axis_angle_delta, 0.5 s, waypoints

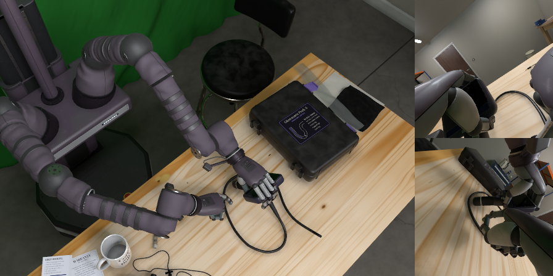R 763 120 28, 19 4 -98, 24 97 8, 0, tips 34 89 106, 30 118 140, 5 31 67, -8 30 61, -22 30 56. L 837 241 99, 48 -3 -88, -88 -3 -48, 41, tips 15 -17 138, 22 -78 139, 5 -68 139, -12 -75 136, -27 -91 119. Camera 1139 -265 1428, -37 35 -86, 68 73 1

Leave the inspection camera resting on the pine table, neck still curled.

right position: -0.7 -1.3 -1.8; thumb: 0.1 0.0 0.0; index: 0.0 0.0 0.0; middle: 0.0 0.0 0.0; ring: 0.0 0.0 0.0; little: 0.0 0.0 0.0
left position: 0.1 0.1 0.0; rotation: 0.98 -0.21 -0.02 0.7; gripper: 2.6; thumb: 0.0 -3.9 -1.1; index: -0.1 2.3 -0.3; middle: 0.0 0.3 -0.1; ring: 0.0 0.5 -0.1; little: 0.1 0.3 0.0
